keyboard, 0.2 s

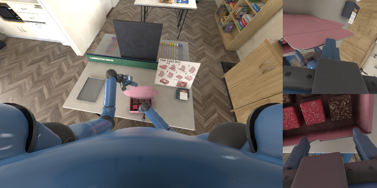R 33 884 276, 0 98 18, 100 0 1, 94. L -46 667 429, 71 70 9, 71 -71 0, 0. Base. Head 0 63. Camera 968, 0 89 46, 100 0 0

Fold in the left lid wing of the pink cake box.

R> w1 L> f5 s16 i3 q3
